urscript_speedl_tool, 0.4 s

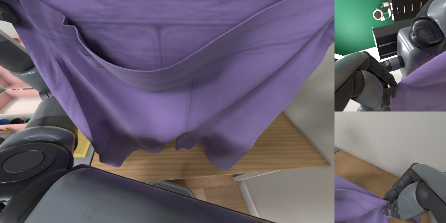R 173 12 147, -21 98 1, 1 -1 100, 0, tips 14 37 124, 24 50 125, 6 51 126, -13 47 121. L -153 14 148, 88 47 0, 1 -1 100, 0, tips 18 -46 120, 25 -60 126, 6 -57 125, -13 -51 121. Base. Head 14 52. Camera 518, 0 79 61, 100 0 0

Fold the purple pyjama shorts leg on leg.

speedl(in_tool([-0.015, -0.038, 0.073, 0.00, 0.00, 0.00]), a=5) # right
rq_move(255) # right
set_thumb([0.000, 0.000, 0.000]) # right
set_index([0.000, 0.000, 0.000]) # right
set_middle([0.000, 0.000, 0.000]) # right
set_ring([0.000, 0.000, 0.000]) # right
speedl(in_tool([0.066, -0.037, 0.036, 0.00, 0.00, 0.00]), a=5) # left
rq_move(255) # left
set_thumb([0.000, 0.000, 0.000]) # left
set_index([0.000, 0.000, 0.000]) # left
set_middle([0.000, 0.000, 0.000]) # left
set_ring([0.000, 0.000, 0.000]) # left
set_base([0.000, 0.000, 0.000])
set_head([0.00, 0.00])
